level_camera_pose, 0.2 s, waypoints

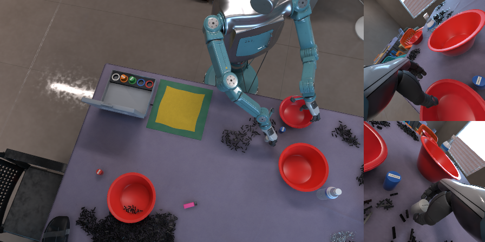R 439 1760 455, 0 100 0, 54 0 -84, 45, tips 15 17 124, 21 76 125, 4 78 125. L 637 1636 557, 0 100 0, -65 0 76, 67, tips 15 -6 125, 21 -88 126, 4 -88 125. Base. Camera 1800, -5 95 31, 100 5 0
R610940364500600500554500416045t500500500i500500500m500500500 L659909389500600500435500576067t500500500i500500500m500500500 B500500500

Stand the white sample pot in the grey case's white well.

R609940364500600500554500416047t500498500i500502500 L659909389500600500435500576068
